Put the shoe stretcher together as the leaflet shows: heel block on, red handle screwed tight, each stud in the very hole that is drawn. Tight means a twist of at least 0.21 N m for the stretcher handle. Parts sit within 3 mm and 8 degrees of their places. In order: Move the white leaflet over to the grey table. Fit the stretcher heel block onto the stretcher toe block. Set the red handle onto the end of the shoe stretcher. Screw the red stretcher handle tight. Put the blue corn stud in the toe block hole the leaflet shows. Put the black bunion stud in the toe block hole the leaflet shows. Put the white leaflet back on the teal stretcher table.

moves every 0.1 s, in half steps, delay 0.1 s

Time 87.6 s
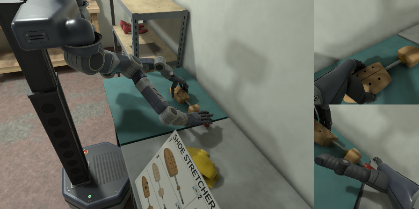C541 R549685422528595514586468541096t622502533i527648589m504658597r482638601l460622586e468617454 L540681487510597476408500462076t515497624i521406626m504406625r487408621l472408608e433646497

hold
Ri500500501
R498494499
R498474499
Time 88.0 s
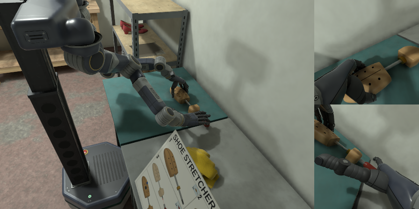C541 R549685421528595514586469541096t622502533i527648589m504658597r482638601l460622586e468617454 L540681487510597476408500462076t515497624i521406626m504406625r487408621l472408608e433646497

R501452503 Lt503453491i499529499r501505500l500501500
R521446513500494496500
R544450524500488489500e520486499
R559462530499486487500e527490491 Ll500499500
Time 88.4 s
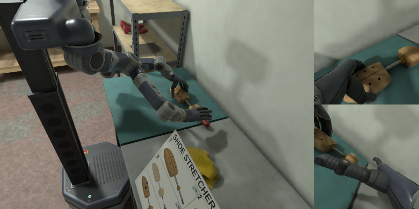C541 R553676424530594515584467544096t622502533i527648590m504658597r482638601l460622586e470614456 L540681487510597476408500462076t515497624i521406626m504406625r488408621l472409608e433646497

R562472533500486485500e529494488
R552480527501488487500
R536484518500490489500
R517490511
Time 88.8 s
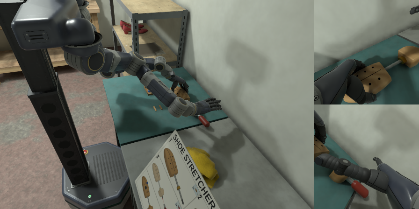C541 R566670430537591518575460552096t622502533i527648590m505658597r482638601l460622586e475613453 L540681487510597476408500462076t515497624i521406626m504406625r488407621l472407608e433646497

hold
hold
hold
hold
hold
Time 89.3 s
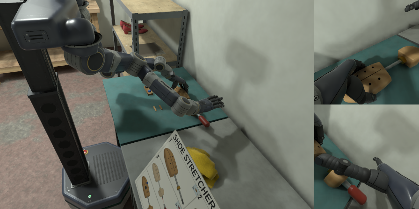C541 R567669431538591518574458553096t622502533i527648590m505658597r482638601l460622586e475613453 L540681487510597476408500462076t515497624i521406626m504406625r488407621l472407608e433646497

Rt499497503i500499502
Rt490488530i498490513m500494508r501498502
Rt469481558i496475525m500478520r502491508l502498504
Rt441483573i495468528m499461526r504484513l505495507
Rt415494562i496471521m499461520r504473517l509487513
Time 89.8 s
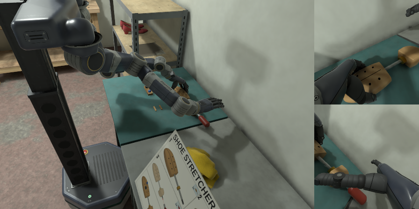C541 R567669431538591518574458553096t582481599i523622616m504629620r485627611l463619590e475613453 L540681487510597476408500462076t515497624i521406626m504406625r488407621l472407608e433646497

Rt426504536m500470509r503478512l509487511
Ri499488505r502484507
Rm500493500l503495504
Rt490502500l502497503
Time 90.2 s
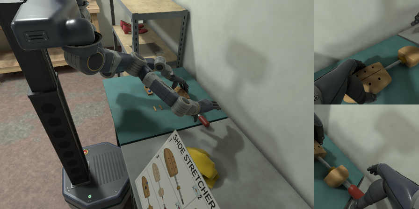C541 R567669431538591518574458553096t522487623i521606624m504607625r487608621l471607600e475613453 L540681487510597476408500462076t515497624i521406626m504406625r488407621l472407608e433646497

R498500499t493506502i500490502m500494500r500493501l502494504
R498502499i500490501
R498504499t498510501i500491501m500494500r500494500l500496502
R498504499t499507500i500494500m500495500r500495500l500496502
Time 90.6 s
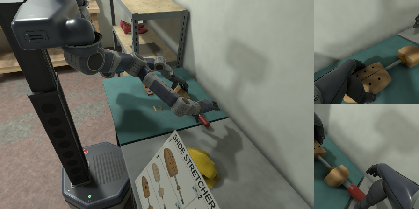C541 R567670431538591518574458553090t515493625i521596625m504601625r487601622l472601604e475613453 L540681487510597476408500462076t515497624i521406626m504406625r488407621l472407608e433646497

R498504499i500494500m500495500r500495500l500496502
R498506499t500504500i500494500m500495500r500495500l500495502
R498506499t500506500i500494500m500495500r500495500l500495502
R498506499t500506500i500494500m500495500r500495500l500495502
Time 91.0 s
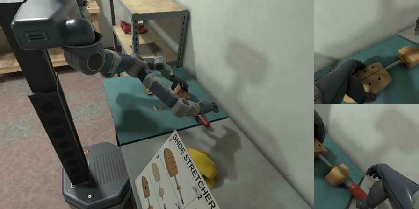C541 R567672431538591518574458553077t515500624i521589625m504595625r487595622l473592608e475614452 L540681487510597476408500462076t515497624i521406626m504406625r488407621l472407608e433646497

R498508499t500505500i500494500m500495500r500495500l500494501
R496508499501500498500t500505500i500494500m500495500r500495500 Lt504453491m500512499l501501500
R496510500t500505500i500494500m500495500r500495500l500496500
R497510501t500505500i500495500m500495500r500495500l499496500
